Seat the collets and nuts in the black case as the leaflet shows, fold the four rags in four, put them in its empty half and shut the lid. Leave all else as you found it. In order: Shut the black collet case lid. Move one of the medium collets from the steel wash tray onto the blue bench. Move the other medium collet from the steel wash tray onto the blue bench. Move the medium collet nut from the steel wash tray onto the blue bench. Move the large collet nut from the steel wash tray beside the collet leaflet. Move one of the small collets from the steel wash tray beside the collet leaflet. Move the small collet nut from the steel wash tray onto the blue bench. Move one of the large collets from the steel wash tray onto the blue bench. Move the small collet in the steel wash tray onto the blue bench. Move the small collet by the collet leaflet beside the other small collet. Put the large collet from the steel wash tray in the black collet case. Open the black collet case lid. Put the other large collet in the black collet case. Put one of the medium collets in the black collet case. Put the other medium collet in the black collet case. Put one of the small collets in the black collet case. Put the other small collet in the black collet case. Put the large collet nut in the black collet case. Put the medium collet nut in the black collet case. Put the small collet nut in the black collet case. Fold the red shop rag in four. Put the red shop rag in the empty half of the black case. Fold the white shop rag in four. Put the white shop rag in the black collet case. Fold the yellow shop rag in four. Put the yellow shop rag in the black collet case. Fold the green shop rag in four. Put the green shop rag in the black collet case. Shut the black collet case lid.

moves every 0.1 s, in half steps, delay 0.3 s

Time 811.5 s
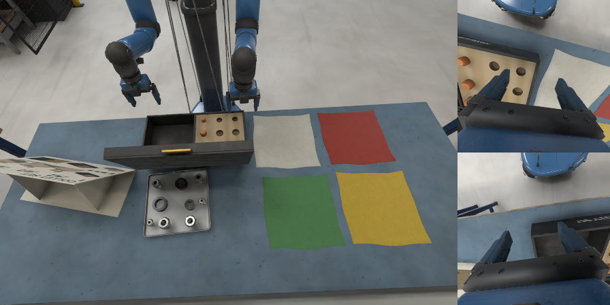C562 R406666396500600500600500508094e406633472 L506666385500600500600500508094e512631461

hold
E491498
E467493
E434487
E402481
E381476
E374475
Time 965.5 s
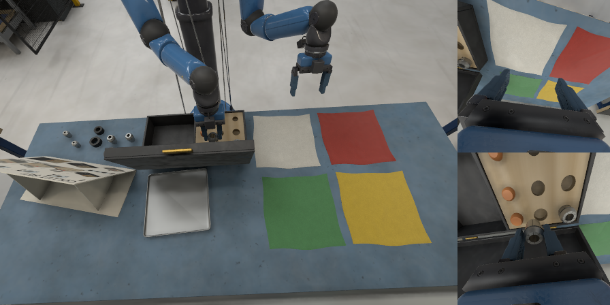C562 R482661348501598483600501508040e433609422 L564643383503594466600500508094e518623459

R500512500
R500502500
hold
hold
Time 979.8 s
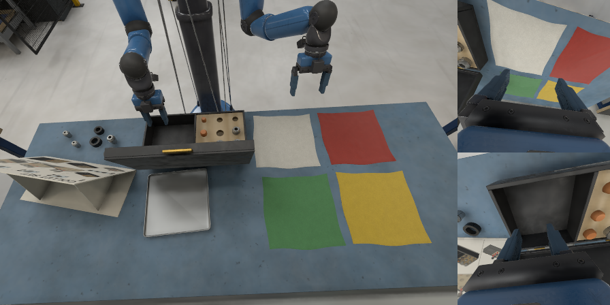C562 R419663367502598480600500508052e403624456 L563643383503594466600500508094e518623459

R398512499504500502500
R396512499504500502500
R398514499504502502500
R398512499504502502500
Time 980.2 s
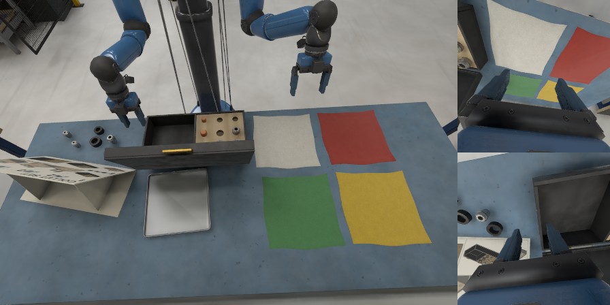C562 R396665367502598482600500509052e401624456 L563643383503594466600500508094e518623459

R400516499504500502500
R412532500
R428550499502500502500
R458562499
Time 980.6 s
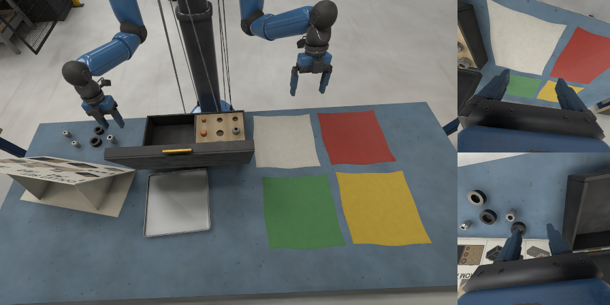C562 R373668368502599485600499508052e398624451 L563643383503594466600500508094e518623459

R482566497
R496560498
R500548500
R502536500
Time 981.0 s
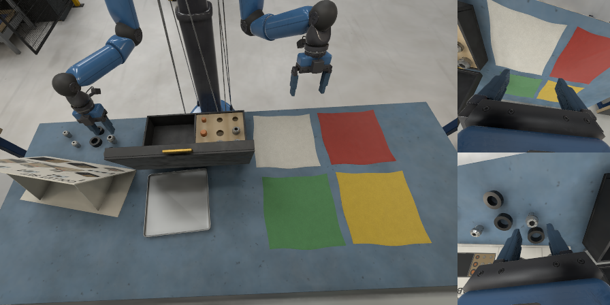C562 R363683367502599486600500508052e395623449 L563643383503594466600500508094e518623459

R500526500
R500512500
hold
hold
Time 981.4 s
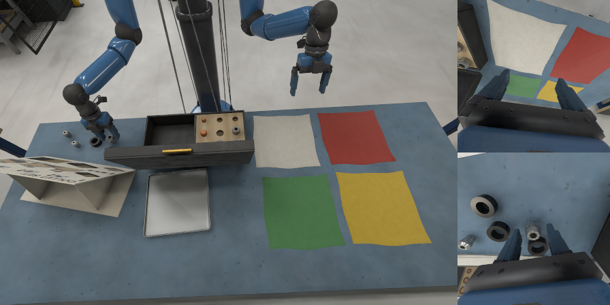C562 R363690367501599486600500508052e395623448 L563643383503594466600500508094e518623459

R500500500500500500460
R500500500500500500460
R500498500500500500460
R500498500500500500460
R500500500500500500467
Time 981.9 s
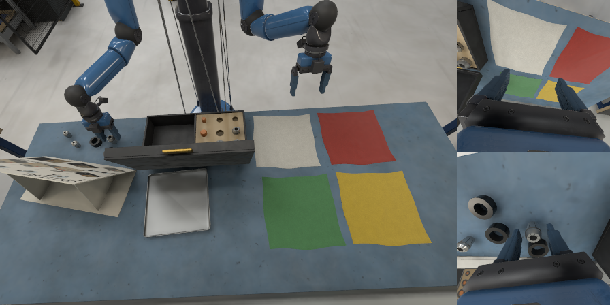C562 R363690367501599486600500508051e395623448 L563643383503594466600500508094e518623459

hold
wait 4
R500482500
R500462500
R502444500
